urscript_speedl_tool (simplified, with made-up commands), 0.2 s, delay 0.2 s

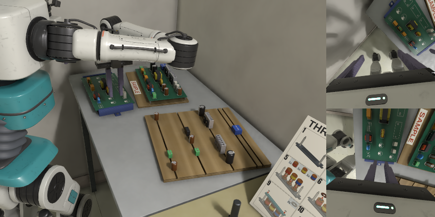R -166 557 976, 0 100 0, 92 0 38, 28. L -433 466 1078, 0 100 0, 97 0 -23, 128. Base. Camera 643, 2 54 84, 100 -3 0

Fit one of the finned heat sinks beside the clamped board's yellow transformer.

right: speedl(in_tool([-0.168, 0.230, 0.003, -0.01, -0.01, 0.13]), a=5)
right: rq_move(180)
left: speedl(in_tool([0.000, 0.000, 0.000, 0.00, 0.00, 0.00]), a=5)
left: rq_move(0)
set_base([0.000, 0.000, 0.00])
